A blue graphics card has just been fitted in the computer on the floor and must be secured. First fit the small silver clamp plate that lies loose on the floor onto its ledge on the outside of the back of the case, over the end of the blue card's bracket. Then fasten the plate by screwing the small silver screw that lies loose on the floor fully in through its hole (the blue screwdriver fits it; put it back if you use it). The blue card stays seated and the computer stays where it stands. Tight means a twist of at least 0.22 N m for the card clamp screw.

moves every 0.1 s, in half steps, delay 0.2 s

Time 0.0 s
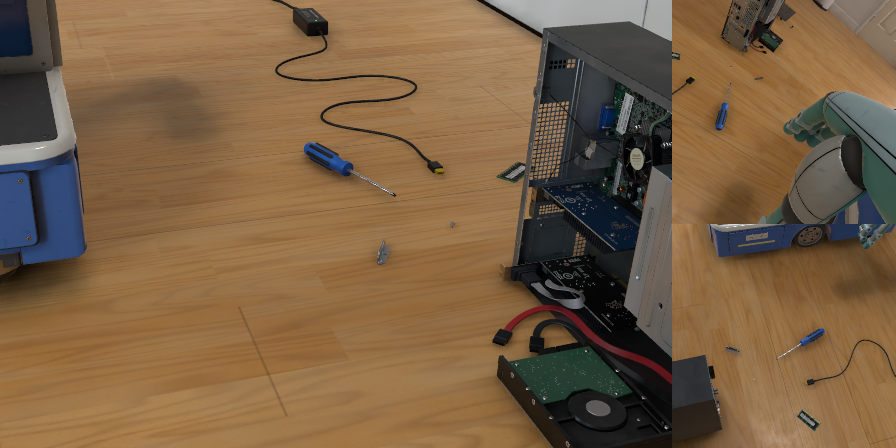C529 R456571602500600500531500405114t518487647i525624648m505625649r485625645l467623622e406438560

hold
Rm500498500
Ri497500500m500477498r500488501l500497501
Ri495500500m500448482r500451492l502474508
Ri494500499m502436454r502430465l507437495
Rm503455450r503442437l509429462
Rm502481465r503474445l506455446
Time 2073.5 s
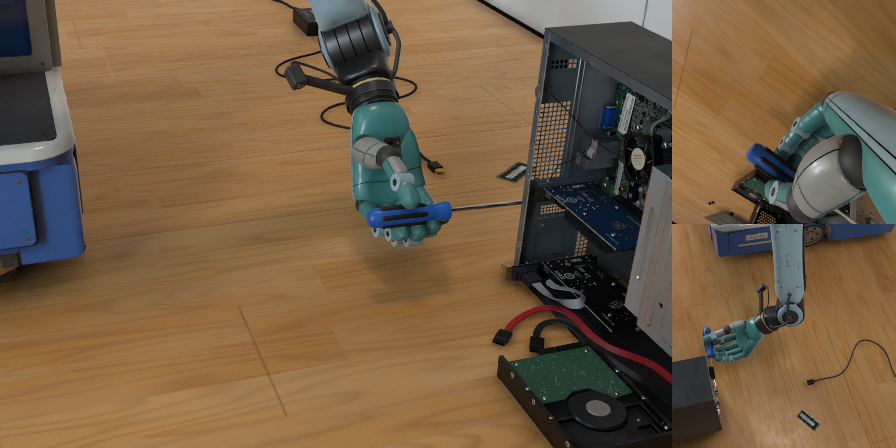C529 R523622481534502406496600500018t518538647i525574649m505575649r485573644l467573630e457498515

R504500509500506496500
R504502517503510495500
R504500517517510499500
R504494512530506504500
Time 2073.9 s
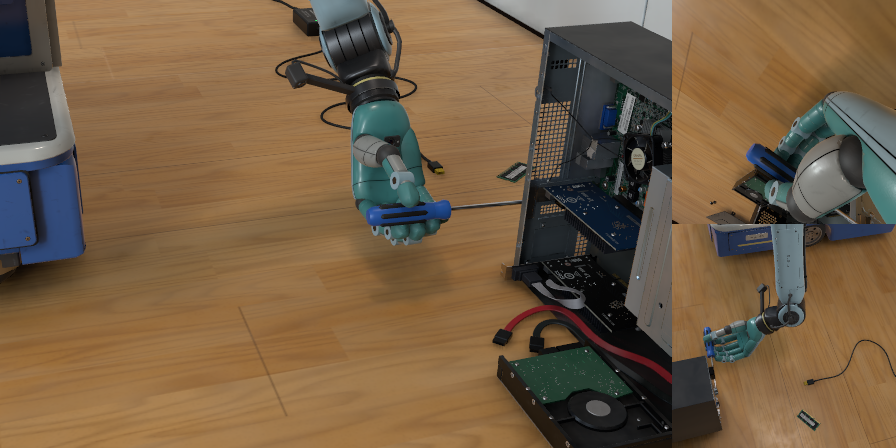C529 R523622481532501405497600500018t518538647i525574649m505575649r485573644l467573630e456499515

R505488503541502509500
R506484499547500512500
R507480485535490512500t499516495m500495498r500496498
R509480475519482512500
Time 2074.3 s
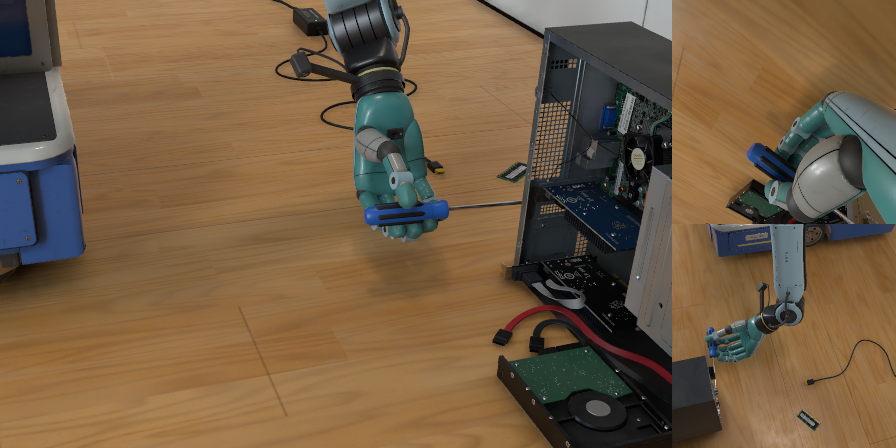C529 R523623483529519406493598517018t518538647i525574649m505575649r485572644l467573630e463487514

R507488476495482504500
R507496485474488496500
R507504497461494488500i500492498r500497499
R505506503456498484500
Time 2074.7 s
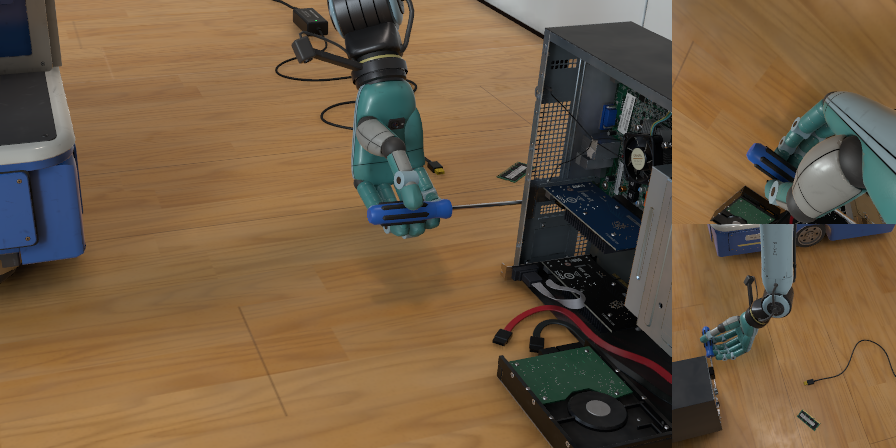C529 R524621479536523410487597520018t518538647i525574649m505575648r485573644l467573630e465481511

R503506511466504483500
R501506517480508487500t499518495i500490497m500493498l500499500
R501502517492508490500
hold
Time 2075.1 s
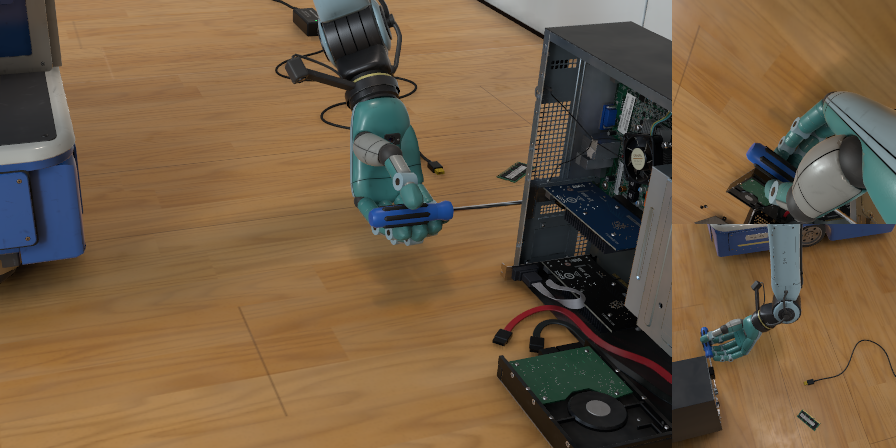C529 R524621479536503407494600501018t518539647i525574649m505575649r485573644l467573630e458495514

R503498507499502497500
hold
hold
hold
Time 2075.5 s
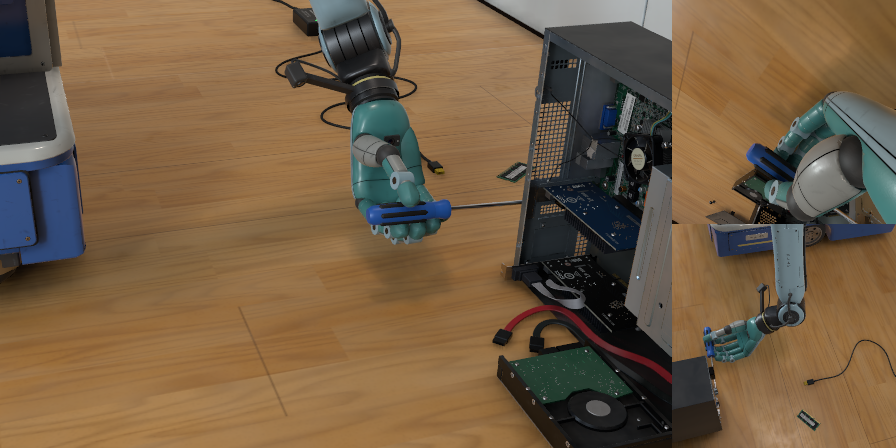C529 R523622481534501406496600500018t518538648i525574649m505575649r485573644l467572630e457498515

R505494508499504502500
R503490514501508506500
R503488514514510508500
R504486509529508511500
R505484503542504512500
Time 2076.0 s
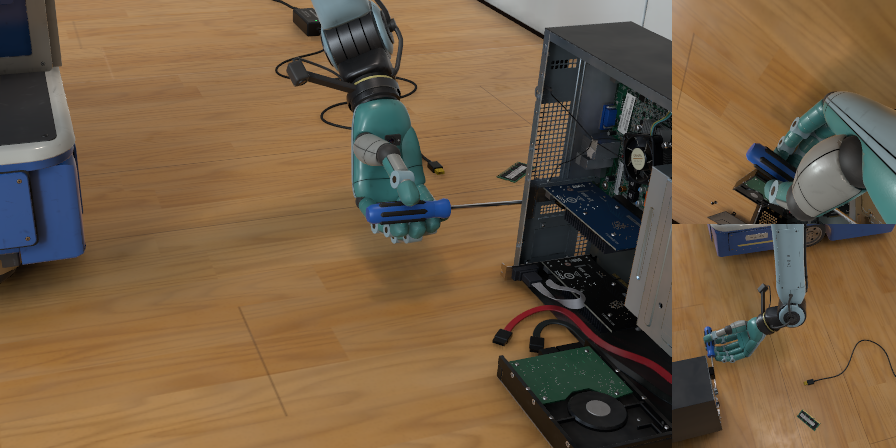C529 R523621481532501405495600500018t518539648i526574649m505575649r485573644l467572630e457498515

R507486497545502511500
R507496485538492503500
R507508476523484493500
R506514478499484486500
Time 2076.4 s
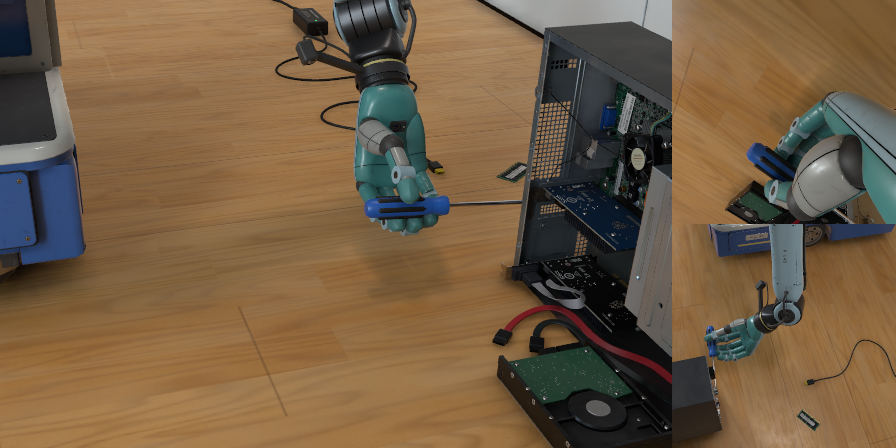C529 R523621482529522407488597519018t518539648i526574649m505575649r485573644l467572630e465482512

R505514489479490485500
R506512499464496482500
R504508505457500483500t500518494
R502496515463508491500
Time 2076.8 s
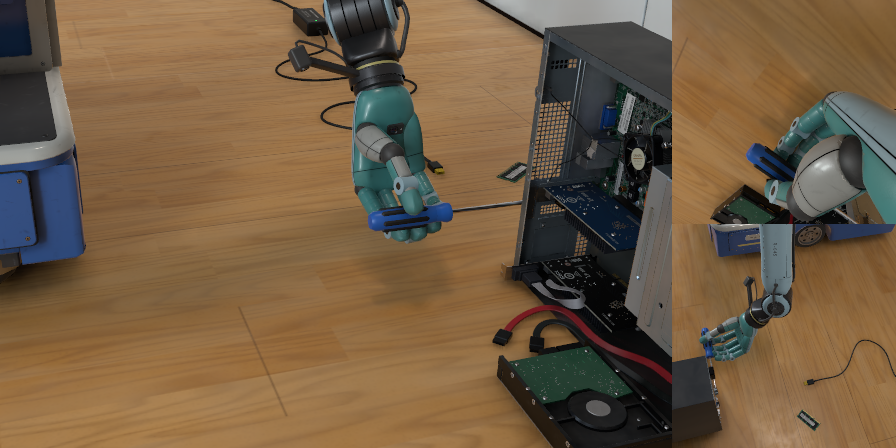C529 R524623479537520409492598519018t518539648i526574649m505574649r485573644l467572630e463486512

R499484528476516504500
R500478526502516513500
R502480520524512515500
R504482509541506514500
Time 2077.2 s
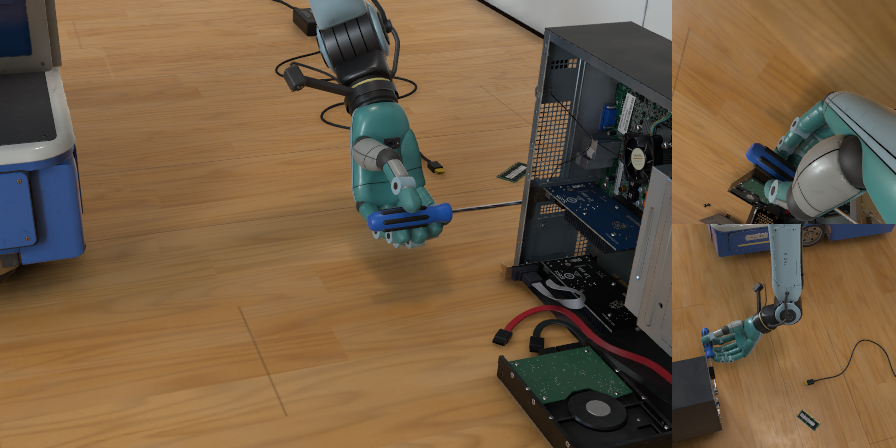C529 R523622481533503405496600501018t519539648i526574649m505574649r485573644l467572630e457497515

R504486500545502511500
R506496487538492503500
R507508476523484493500
R506514478499484486500
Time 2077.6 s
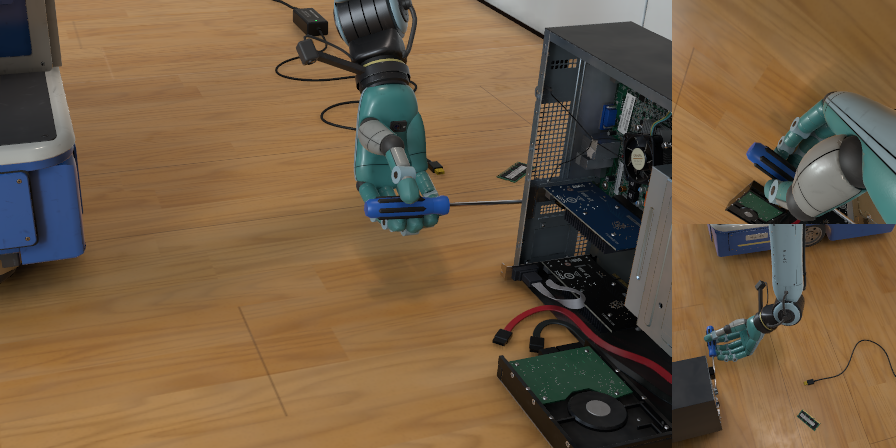C529 R523621482529522407488597519018t519539648i526574649m505574649r485573644l467572630e465482512

R505514489477490484500
R504512498462496481500
R502508504457500483500
R501500510465504488500
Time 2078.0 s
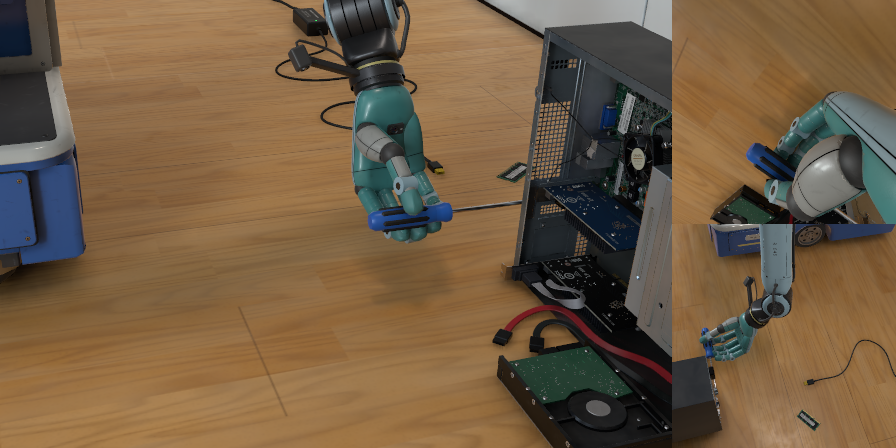C529 R524623479537520409492598518018t519539648i526574649m505574649r485573644l467572630e462486512

R501492514478508498500
R501490514
hold
hold
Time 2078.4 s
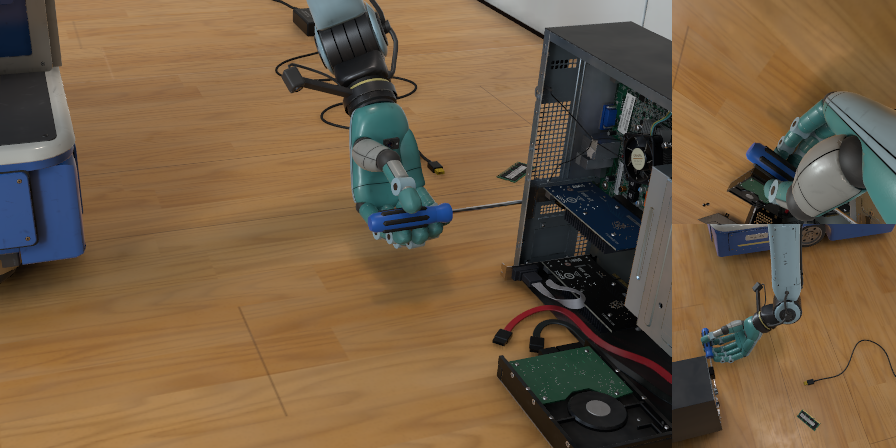C529 R524622480535502406497600501018t519539648i526574649m505574649r485573644l467572630e457498514

hold
hold
R502494508499506502500
R503490514501510506500
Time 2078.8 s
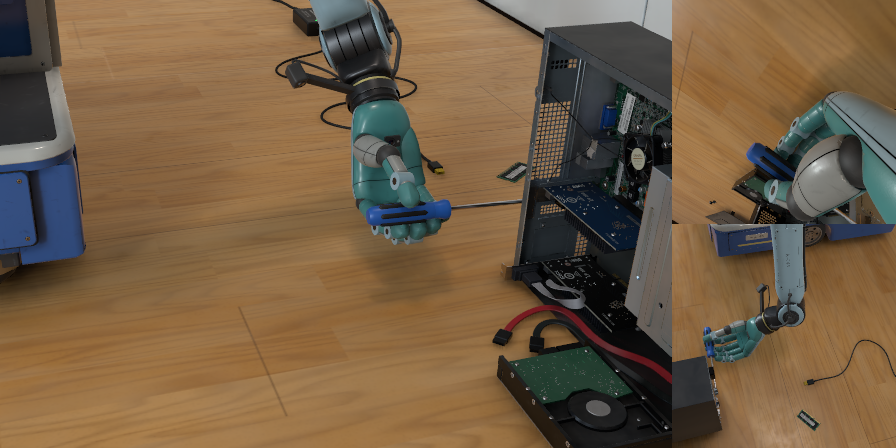C529 R523622481534501406496600500018t519539648i526574649m505574649r485573644l467572630e456498515

R503486514514510508500
R504486509529506511500
R505484503542504512500
R504486498546500509500
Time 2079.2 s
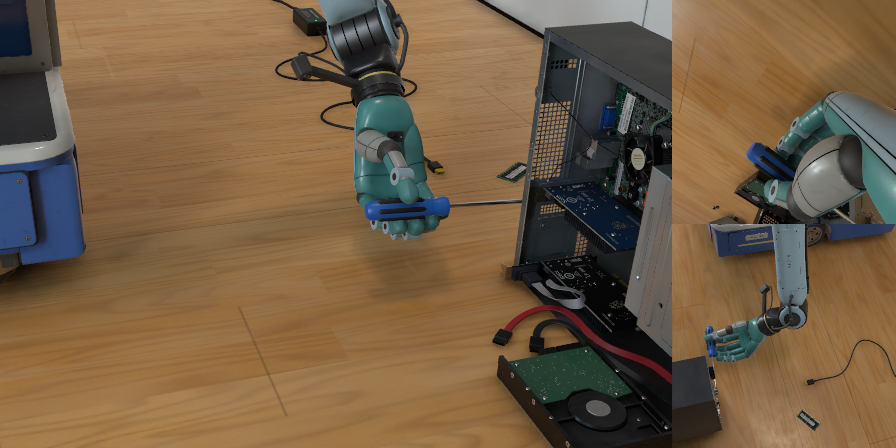C529 R523621482530507405492600505017t519539648i526574649m505574649r485573644l467572630e459495515

R507494485538492503500
R506506475522484495500
R506512478500484488500
R506514487479488485500
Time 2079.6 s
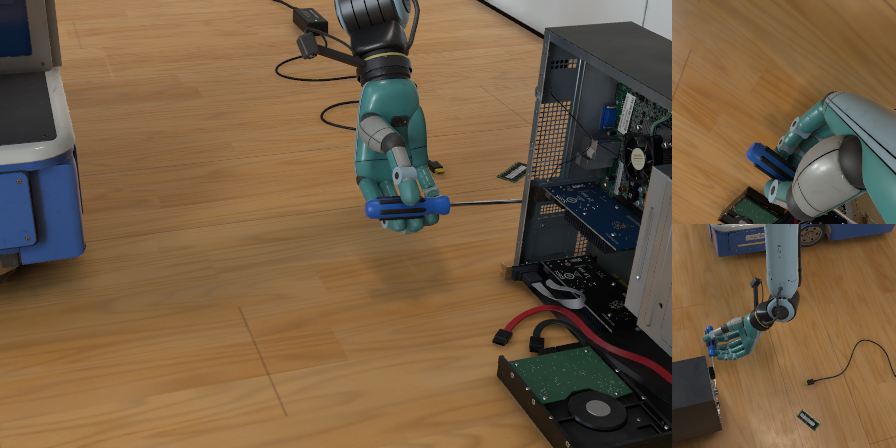C529 R523621481532526409489596524017t519539648i526574649m505574649r485573644l467572630e465480511

R504512498464494482500
R502508504457500483500
R501496517463510491500
R499486528477518502500
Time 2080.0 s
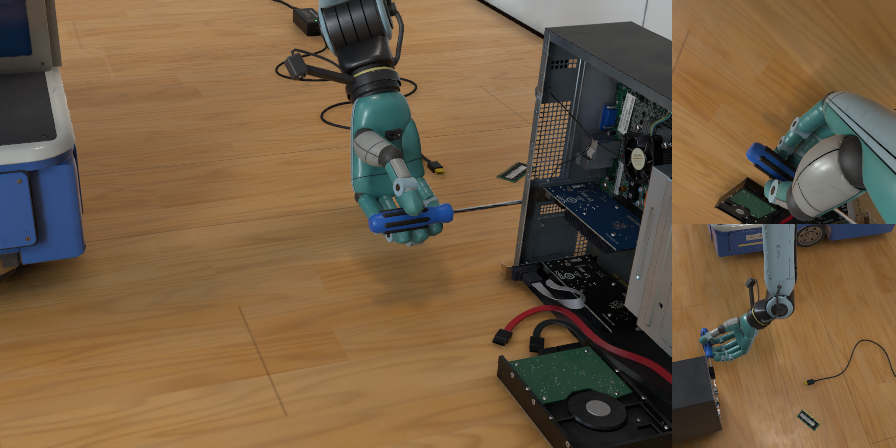C529 R524623479537511408495599510017t519539648i526574649m505574649r485573644l467572630e460490512

R499482528501518510500
R502482520524512515500
R504484509541506514500
R504486500545502511500
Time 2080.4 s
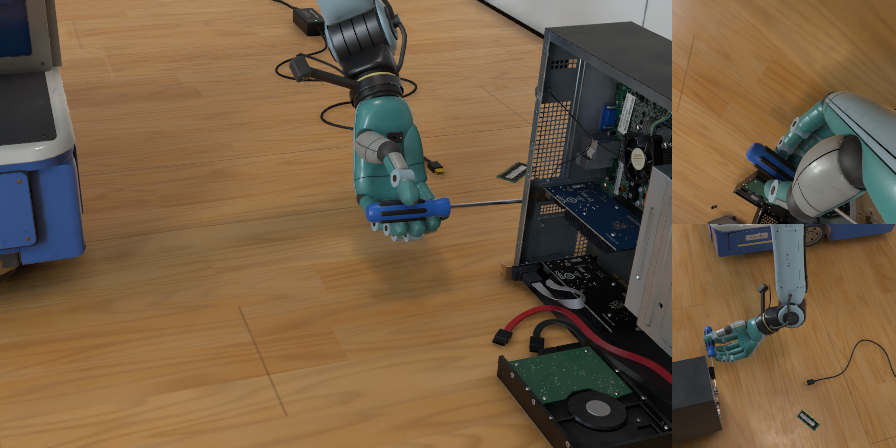C529 R523621482530507405493600505017t519539648i526574649m505574649r485573644l467572630e458495515

R506494487538492503500
R506506475522484495500
R505512477500482488500
R506514487479488485500
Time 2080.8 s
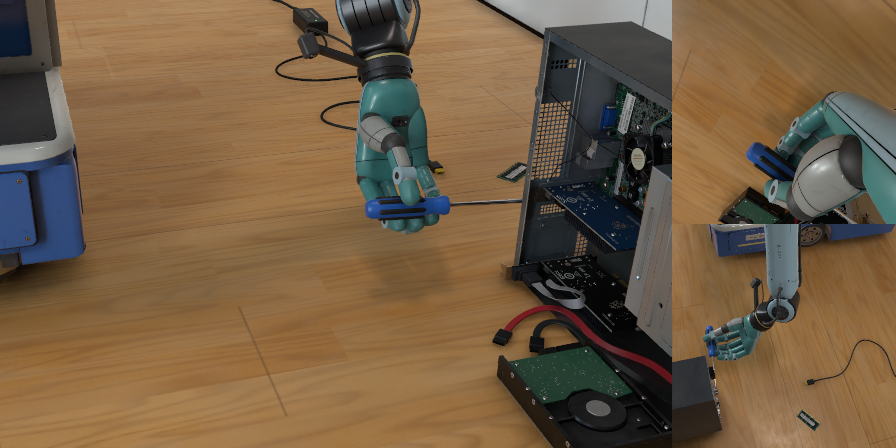C529 R523621481532526409489596524017t519539648i526574649m505574649r485573644l467572630e465480511

R504512498464494482500
R502508504457500483500
R501500510464504490500i499490497m500493497r501498500
R499494516476508497500
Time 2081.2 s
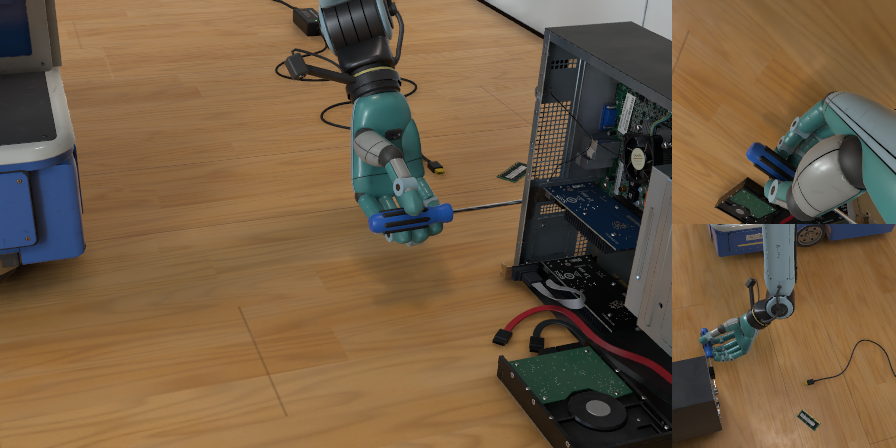C529 R524623479537511408495599510017t519539648i526574649m505574649r485573644l467572630e460490512

R501492514488508500500
R500494512
hold
hold
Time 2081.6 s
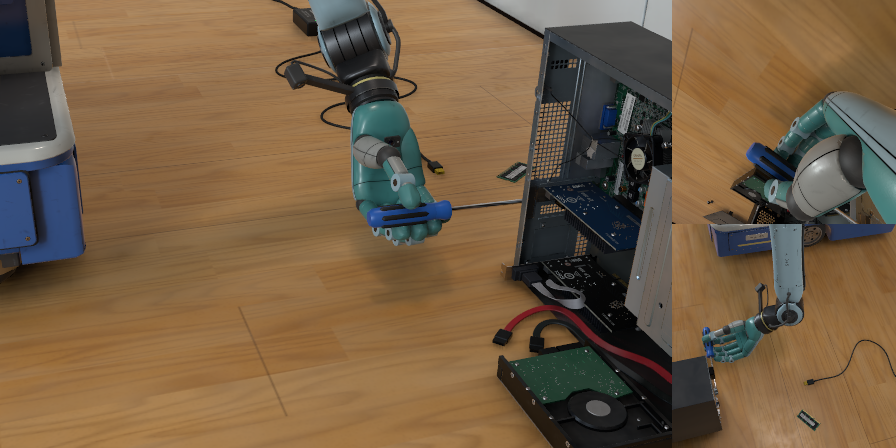C529 R523622480534501406496600500017t519539648i525574649m505574649r486573645l467572630e456498514

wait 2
R497498501
R496498500
R494498499
hold
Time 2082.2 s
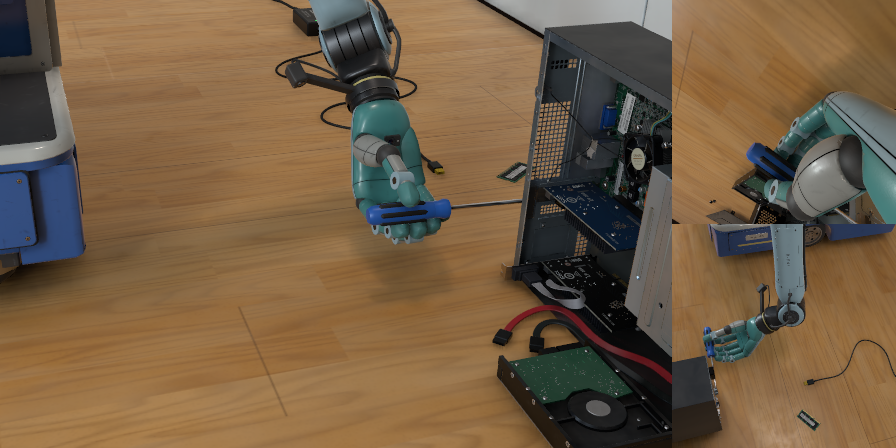C529 R523621481534501406497600500017t519539648i525574649m505574649r486573645l467572630e456498515

hold
hold
hold
R498504499
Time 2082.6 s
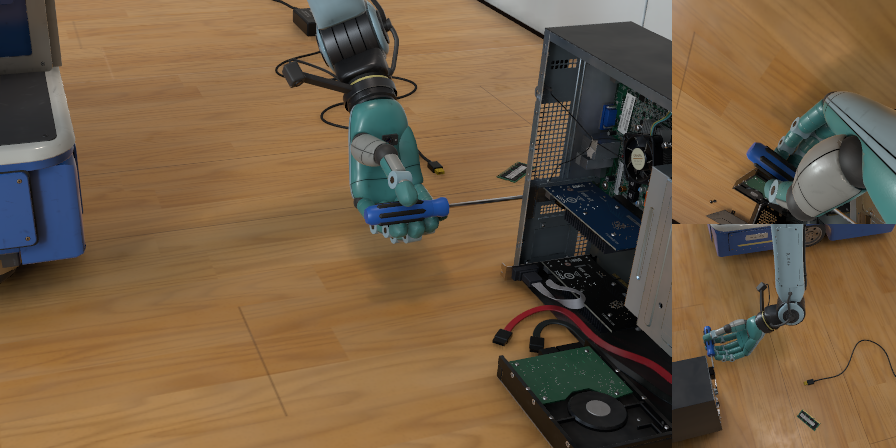C529 R523621481534501406497600500017t519539648i525574649m504574649r486573645l467572630e456497515

R498506499
hold
R500504500
hold
hold
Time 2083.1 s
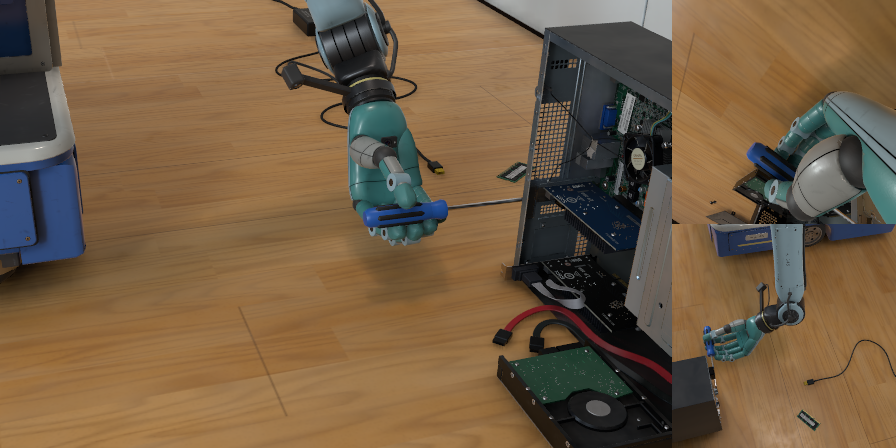C529 R522622480534501406497600500017t519539648i525574649m504574649r486573645l467572630e456498514

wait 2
R502500501
R504500500
R508500502
hold
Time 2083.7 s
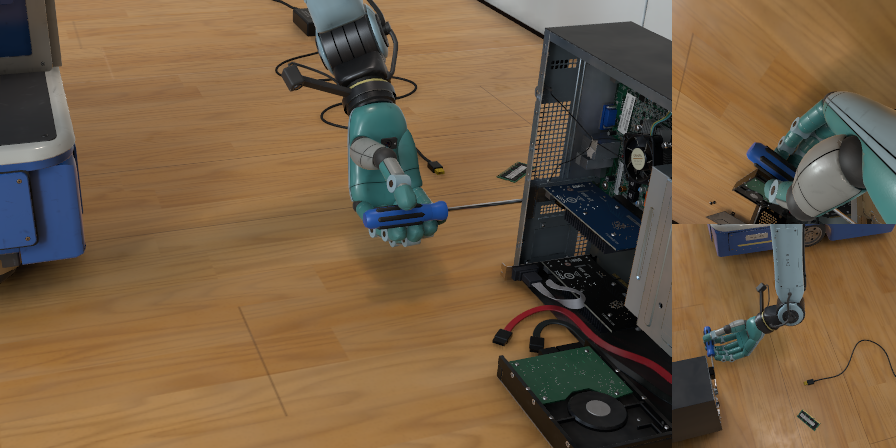C529 R523622480534501406497600500017t519539648i525574649m504574649r486573645l467572630e456499514

R503500502502500501500
R502500501
hold
R502498501500500500500r500497499
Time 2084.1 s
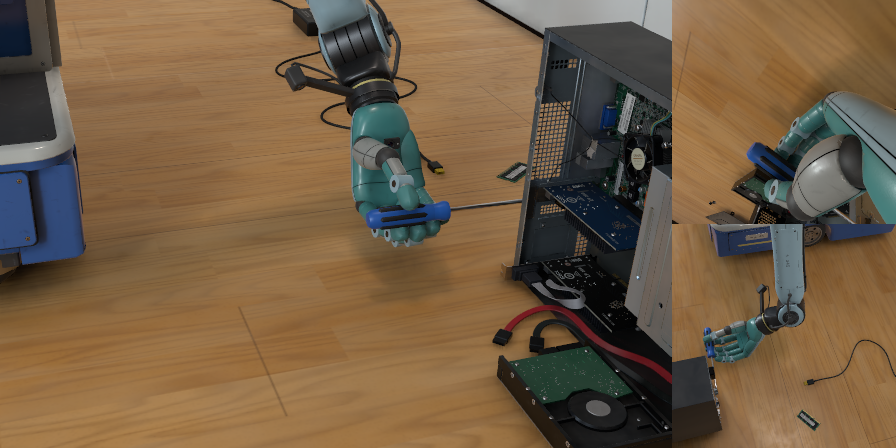C529 R523623481534502406497600500017t519539648i525574649m504574649r486573645l467572630e456499514

hold
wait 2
R502500508499506497500
R501500514501510498500
R501498514513510501500
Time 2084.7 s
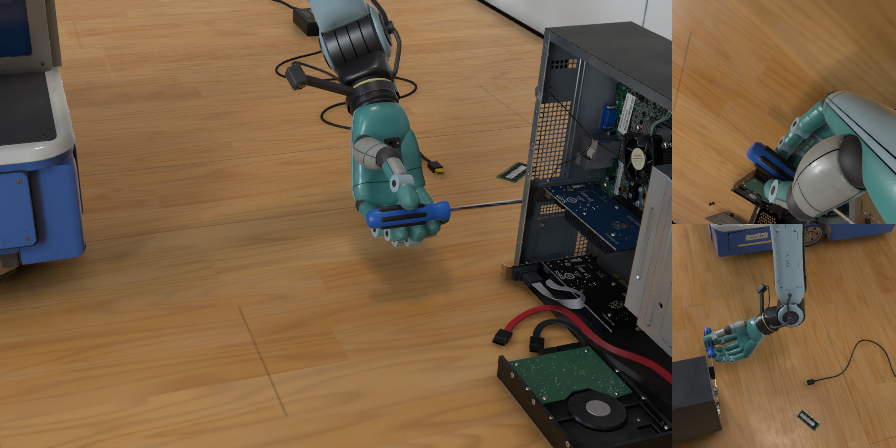C529 R523623481533502406496600501017t519539648i525574649m504574649r486573645l467572630e456499514

R502492508529506506500
R503488502541502509500
R502486497547500512500
R503484488537490513500
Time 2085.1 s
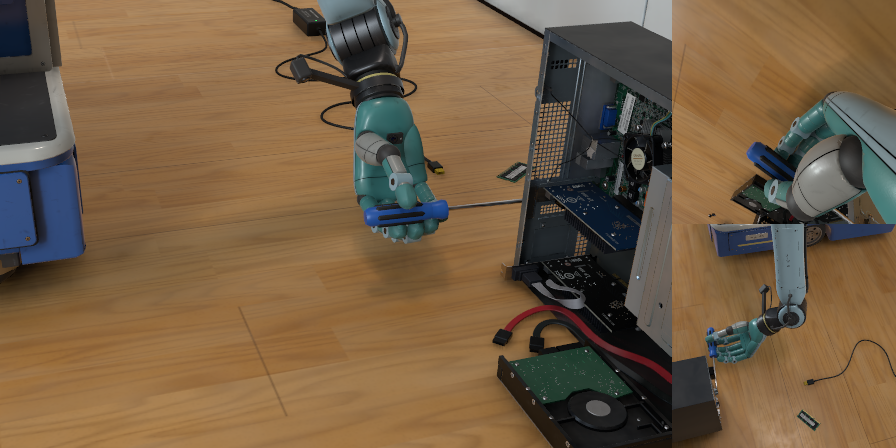C529 R523623482529512405494599511017t519539648i525574649m505574649r486573644l467572630e459493514

R505484473520482513500
R507490474497480505500
R504498482476486497500
R503506495461494488500
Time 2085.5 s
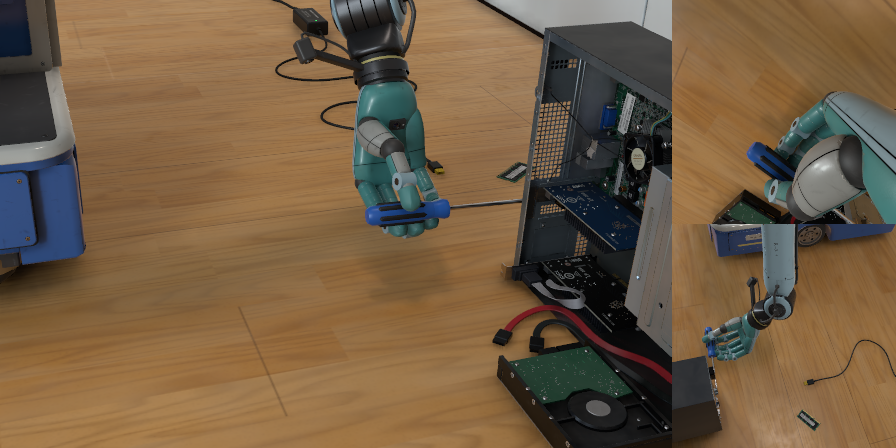C529 R524621480535527410487596524017t519539648i525574649m505574649r486573645l467572630e465480510

R501508503454498483500
R499510516464508482500
R497510528481518486500
R498504529504520493500
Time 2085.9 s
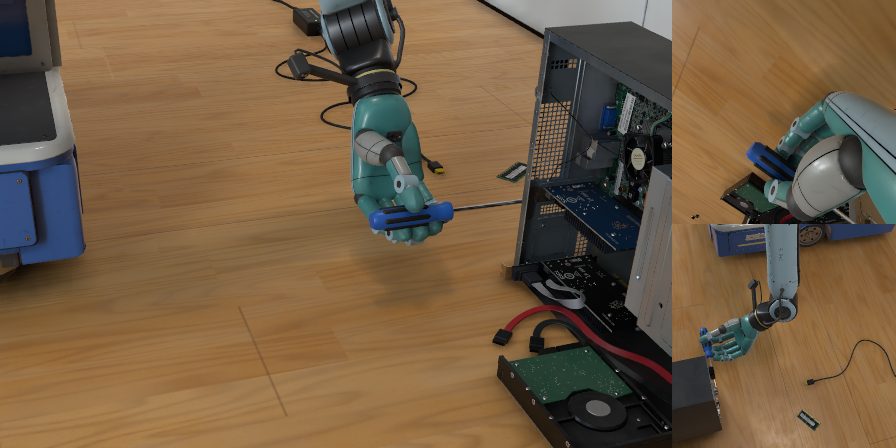C529 R524622479537506407493600504017t519539648i525574649m505574649r486572644l467572630e458494513

R499498521525514501500
R501492510540506508500
R502488501547500512500
R503484488537490513500
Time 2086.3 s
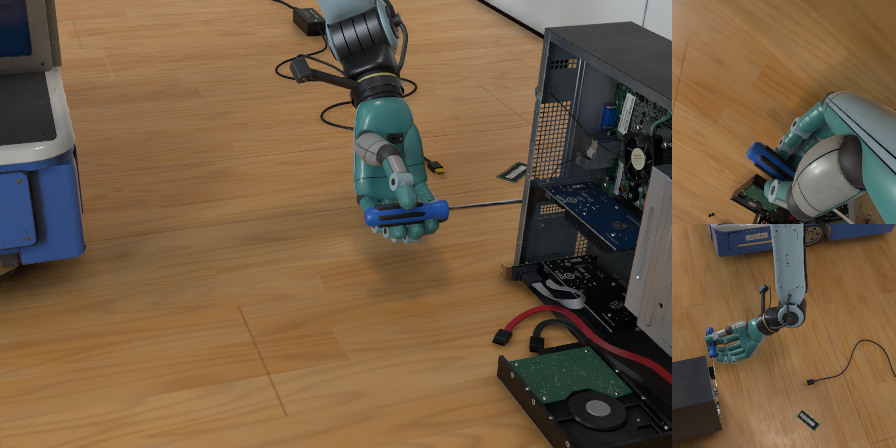C529 R523623482529512405494599511017t519539648i525574649m505574649r486572644l467572630e459493514

R507484474521482511500
R507490474497482505500
R504498482477486495500
R501506494461492488500
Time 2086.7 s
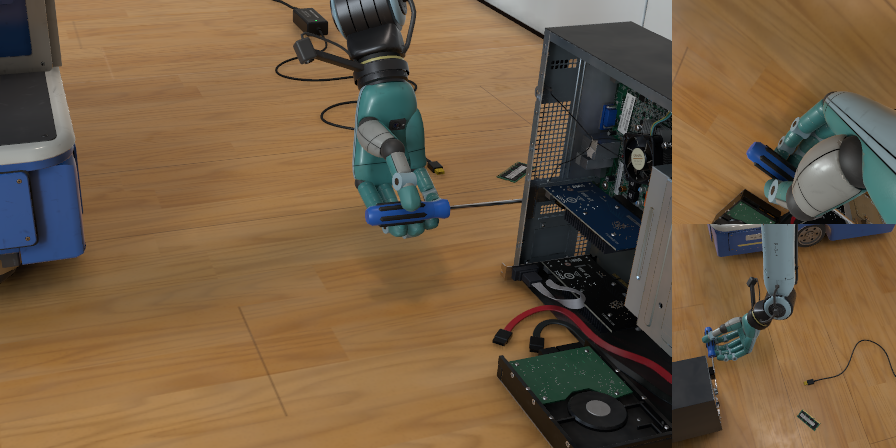C529 R524622480534527410487596524017t519539648i525574649m505574649r486573644l467572630e465480510

R502508501456498484500
R499508509465504485500
R498506518477510488500
hold
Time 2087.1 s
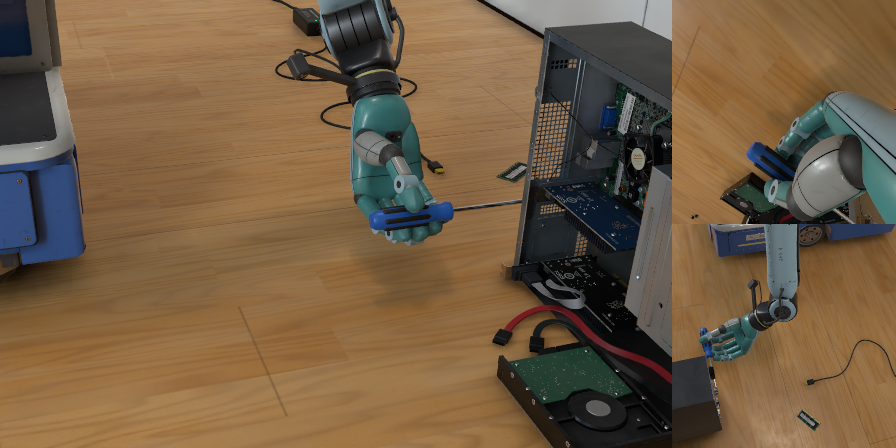C529 R524622479537507407492600504017t519539648i525574649m505574649r486572644l467572630e458493513

R500502512496506495500
hold
hold
hold
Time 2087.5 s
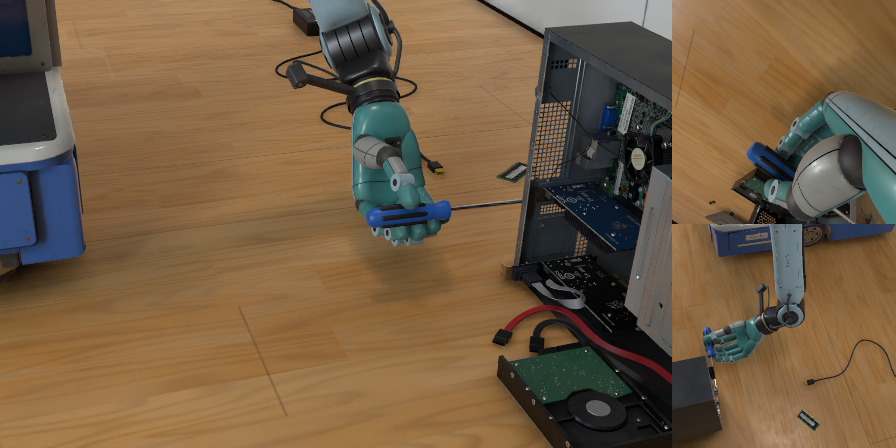C529 R523622481534501406496600500017t519539648i525574649m505574649r486573644l467572630e455499514

R501498510500506500500
R499496516503510499500
R499494516515510502500
R501492510529506506500
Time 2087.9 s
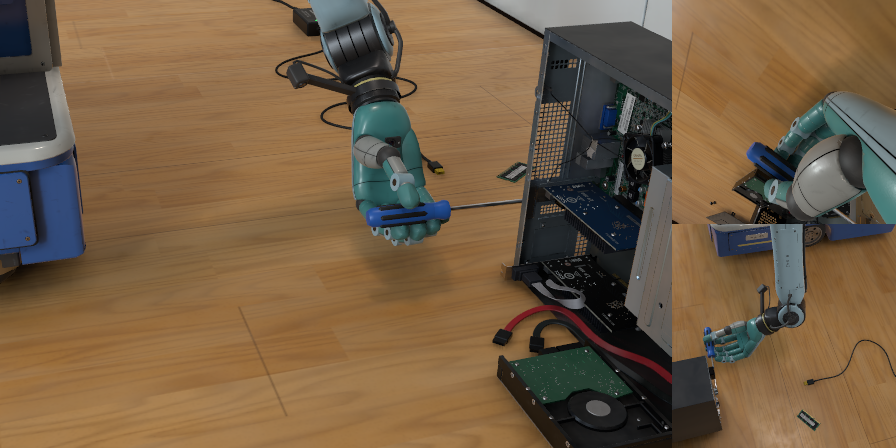C529 R523622481531501405496600500017t519539648i525574649m505574649r486573644l467572630e455500514

R502490504539504510500
R502488501545502511500
R503486499548502511500
R502486497549502512500
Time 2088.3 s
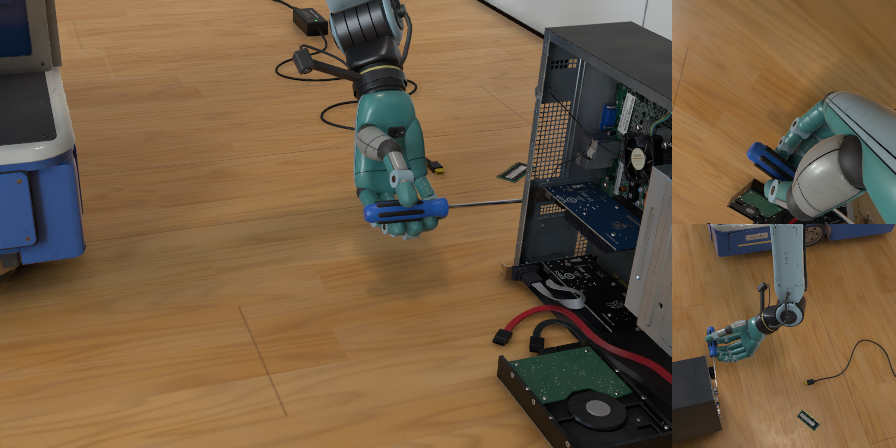C529 R523622483529518406491598516017t519539648i525574649m505574649r486573644l467572630e461489513

R502486497549500512500
R502488492547498512500
R504490482536490510500
R507494469520480505500
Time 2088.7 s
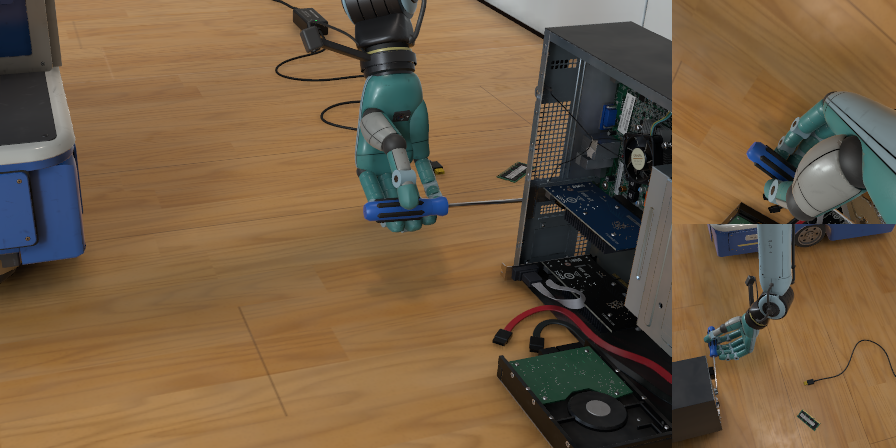C529 R523622483527542414485591540017t519539648i525574649m505574649r486573645l467572630e468473508

R505498473497480498500
R503504483475486491500
R502506497460494485500
R501508506456500484500
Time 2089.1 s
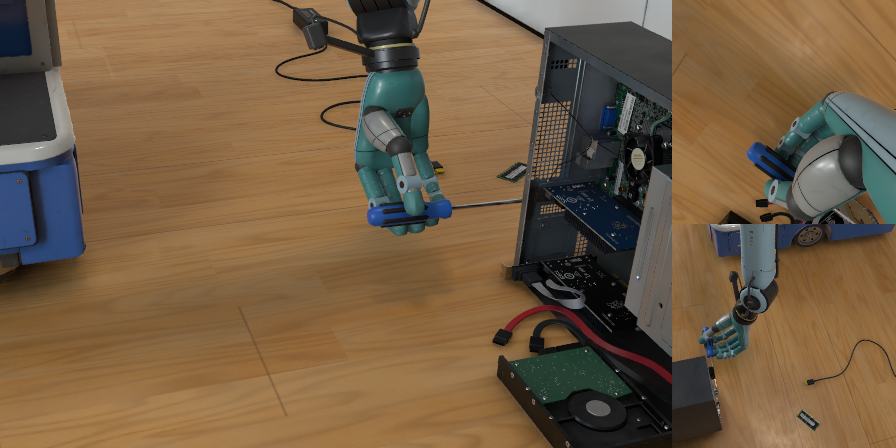C529 R524621479534546418480589542017t519539648i525574649m505574649r486573645l467572630e469470504

R497504520466510486500
R496502533481520493500
R496498530506520499500
R499494521525514506500
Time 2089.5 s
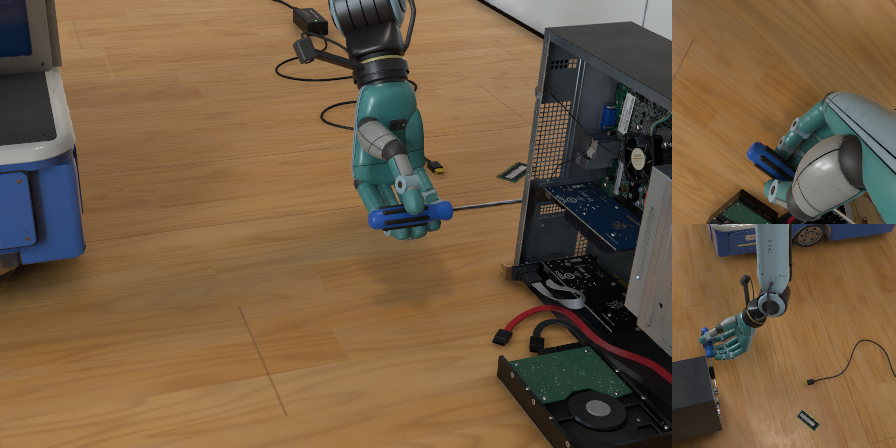C529 R524622480533528410487596525017t519539648i525574649m505574649r486573644l467572630e464480510

R501490506540506511500t498518494i499489497m501494498
R502490497545502511500
R504490482536490510500
R506494471520480505500
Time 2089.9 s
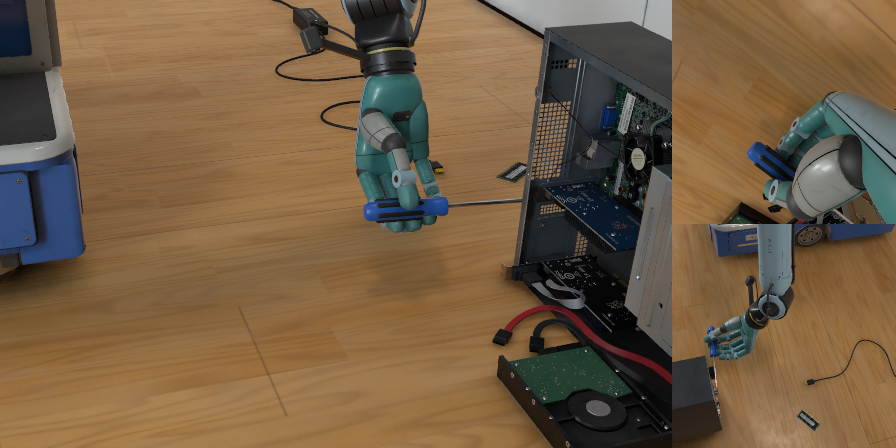C529 R523622483527542413485591540017t519539648i525574649m505574649r485573644l467572630e468473507

R505498473497480498500
R503504483475486491500
R502506497462494486500
R501508503456498484500
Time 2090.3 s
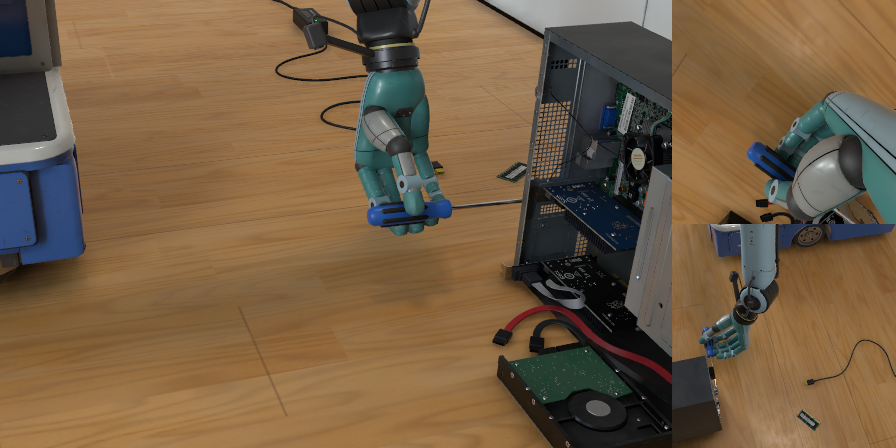C529 R524621479534546418480589542017t519539648i525574649m505574649r485573645l467572630e469470504

R500504512466504486500
R498502518477510491500
R498500518
hold
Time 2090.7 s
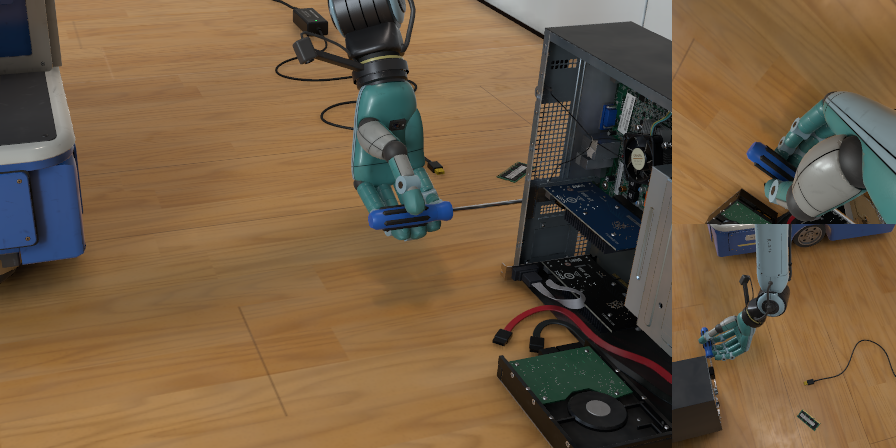C529 R524622479535527410487596524017t518539648i525574649m505574649r485573645l467572630e464480509

hold
hold
hold
R502498508500506500500
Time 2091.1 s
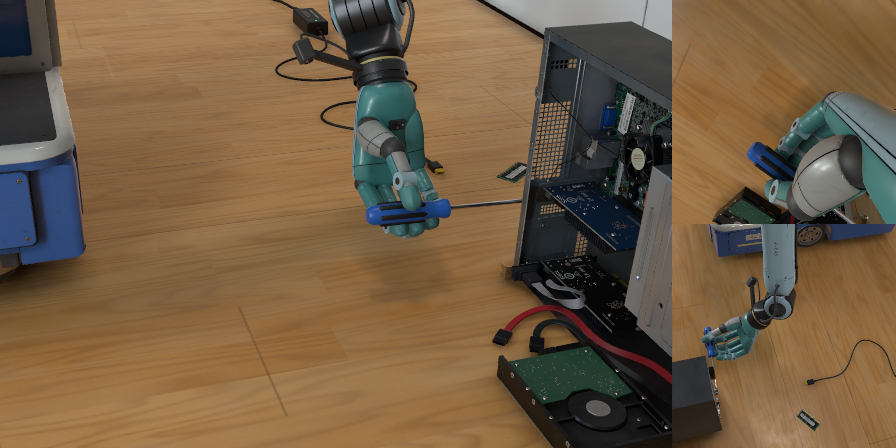C529 R523622481533525409488597523017t518539648i525574649m505574649r485573645l467572630e463482511

R501496514502512501500
R501494514516512505500
R502490508530508509500
R502488501543504510500
R504488493547500512500
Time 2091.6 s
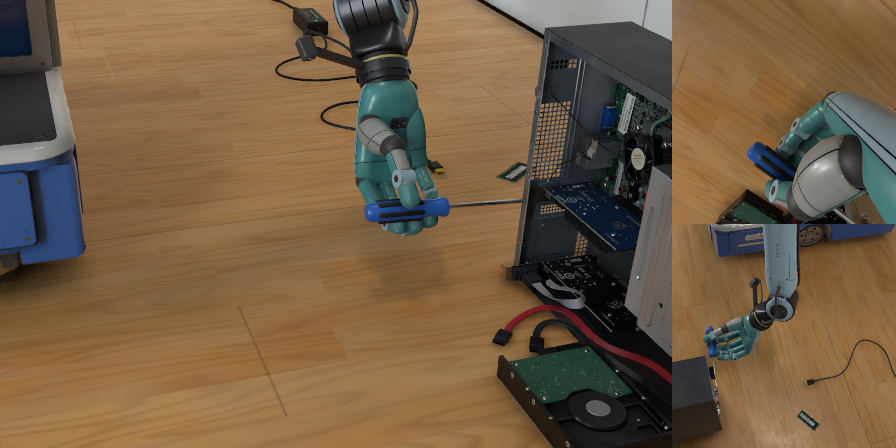C529 R523622483528529408488596526017t518539648i525574649m505574649r485573645l467572630e464480511

R505492480537490509500
R507496469521480504500
R505502473496480495500
R502506485476486490500
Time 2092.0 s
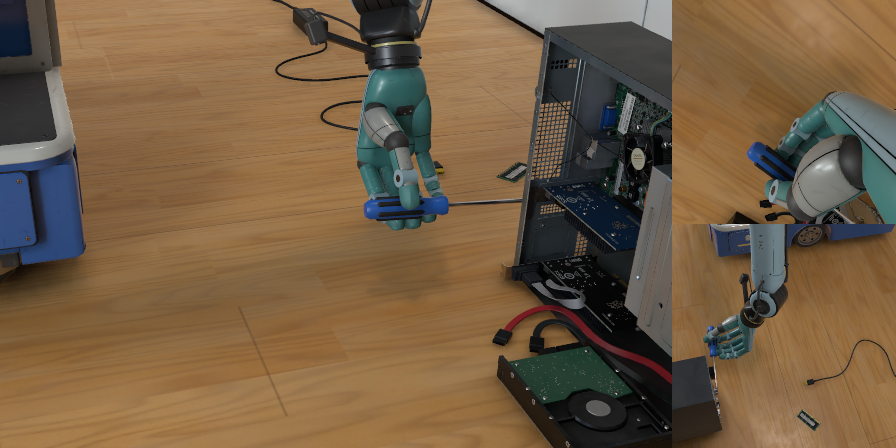C529 R523621482528549417482587545017t518539648i525574649m505574649r485573645l467572630e470469504

R502508497460494485500
R500508504456500484500
R498504518465510488500
R496498533480520495500
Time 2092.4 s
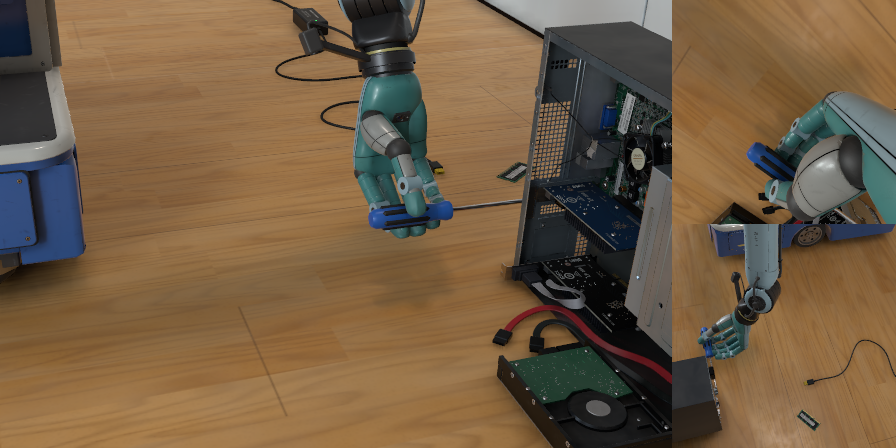C529 R524622479535538415483592534017t518539648i525574649m505574649r485573645l467572630e465476507

R497494531503520502500
R499492521525514509500
R501490506540506511500t500518494
R502488497546500509500
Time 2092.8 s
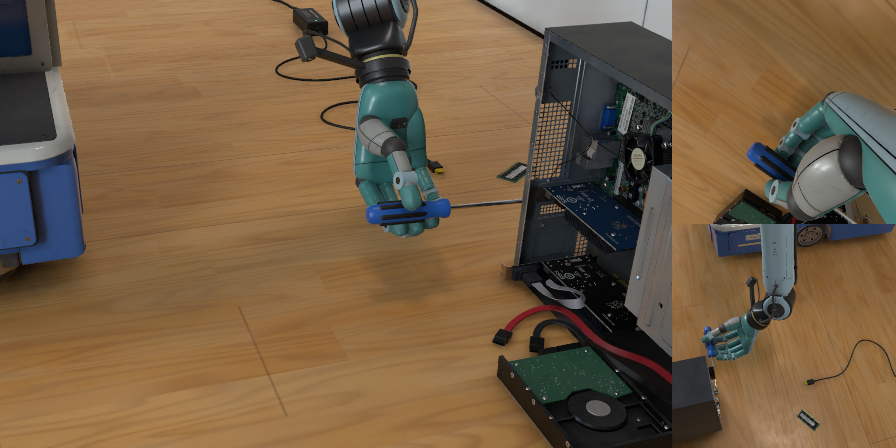C529 R523621482529529409488596526017t518539648i525574649m505574649r485573645l467572630e464480510

R506492483535490508500
R506496471521480504500
R505502473498480496500
R503506483476486490500
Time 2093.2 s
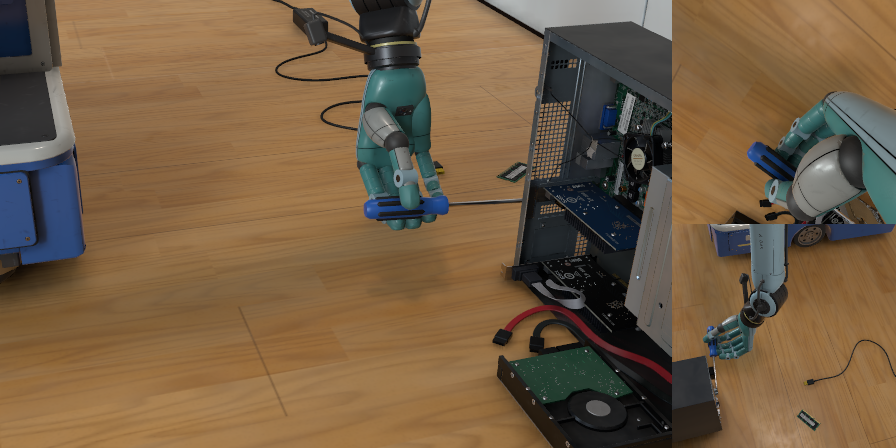C529 R523621482528548417482588545017t519539648i525574649m505574649r485573645l467572630e469469504

R498510496462494486500t500507498i500493498m500497500l501498499
R496510502456500484500t500504499l501497499
R496506510465506488500
R495502516478510494500t500505499m500498500
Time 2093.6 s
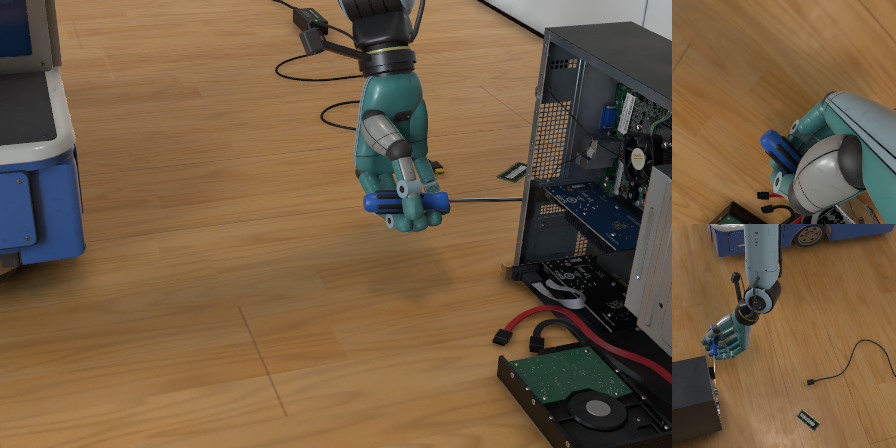C529 R524621479536538415483592534000t518551644i525566647m505568647r486570644l467572630e465476506

R496498514490510496500t500504499i500496499
R497498512t500502500i500497500m499500500
Rt500500501i500498500r500501501l501499500
Rt499498501i500499500m500501501l501500500
